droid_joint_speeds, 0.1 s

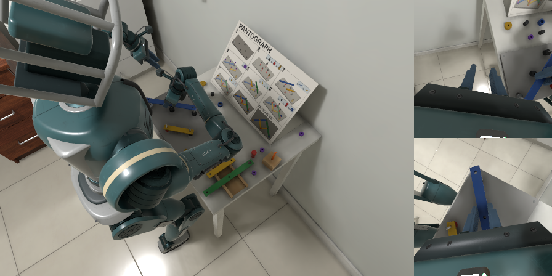R joints 56 -5 -81 85 -104 77 -48, 282 188 63, -33 37 -87, 75 67 0, 21. L joints 90 105 -112 132 -108 44 6, 344 370 113, 46 -20 -86, -41 -91 -1, 31. Torso joints 372. Base. Camera 59 -480 928, 26 43 -87, 82 -57 -4

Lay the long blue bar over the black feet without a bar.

[0.00, -0.03, -0.02, -0.06, 0.00, 0.01, -0.01, 0.86, 0.00, 0.00, 0.00, 0.00, 0.00, 0.00, 0.00, 0.72, 0.000, 0.000, 0.000, 0.00]
